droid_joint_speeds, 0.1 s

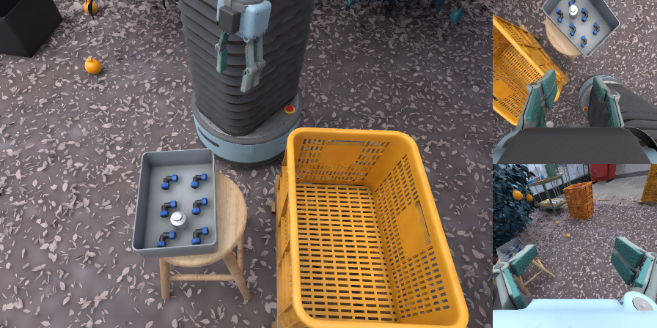R joints -60 38 106 -142 -31 6, 213 -338 794, 95 13 -29, 6 -97 -23, 120. L joints 9 29 114 30 -110 16, 367 322 815, 19 2 -98, 8 -100 0, 65. Torso joints 323. Camera 700 678 1247, -38 -36 -85, -71 71 1

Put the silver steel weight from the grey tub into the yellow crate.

[0.00, 0.00, 0.00, 0.00, 0.00, 0.00, 0.00, 0.69, -0.31, -0.74, -0.46, 0.14, -0.37, 0.46, 0.000]
